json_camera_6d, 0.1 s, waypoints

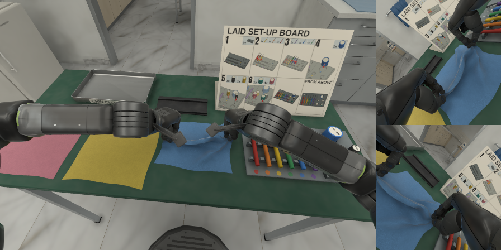R 134 33 561, 3 59 81, -11 -80 59, 0, tips 16 36 123, 24 45 124, 6 44 124, -10 43 56, -22 42 51. L -50 33 560, 1 58 81, -47 72 -51, 0, tips 18 -30 123, 22 -44 123, 5 -41 122, -10 -43 56, -22 -42 51. Base. Head 6 49. Camera 516, 0 -62 -78
{"right": {"position": [0.134, 0.033, 0.561], "rotation": [-0.994, 0.103, -0.043, -0.108, -0.801, 0.589], "gripper": 0.000, "thumb": [0.016, 0.036, 0.123], "index": [0.024, 0.045, 0.124], "middle": [0.006, 0.044, 0.124], "ring": [-0.010, 0.043, 0.056], "little": [-0.022, 0.042, 0.051]}, "left": {"position": [-0.050, 0.033, 0.560], "rotation": [0.883, 0.376, -0.281, -0.469, 0.722, -0.509], "gripper": 0.000, "thumb": [0.018, -0.030, 0.123], "index": [0.022, -0.044, 0.123], "middle": [0.005, -0.041, 0.122], "ring": [-0.010, -0.043, 0.056], "little": [-0.022, -0.042, 0.051]}, "base": [0.000, 0.000, 0.000], "head": [0.098, 0.850]}

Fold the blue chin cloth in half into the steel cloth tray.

{"right": {"position": [0.134, 0.032, 0.560], "rotation": [-0.994, 0.102, -0.043, -0.108, -0.800, 0.590], "gripper": 0.000, "thumb": [0.020, 0.068, 0.107], "index": [0.018, 0.032, 0.117], "middle": [0.004, 0.031, 0.115], "ring": [-0.011, 0.043, 0.056], "little": [-0.022, 0.042, 0.051]}, "left": {"position": [-0.050, 0.034, 0.561], "rotation": [0.881, 0.379, -0.283, -0.473, 0.720, -0.509], "gripper": 0.000, "thumb": [0.019, -0.061, 0.110], "index": [0.018, -0.031, 0.116], "middle": [0.004, -0.031, 0.115], "ring": [-0.011, -0.043, 0.056], "little": [-0.021, -0.042, 0.052]}, "base": [0.000, 0.000, 0.000], "head": [0.101, 0.849]}
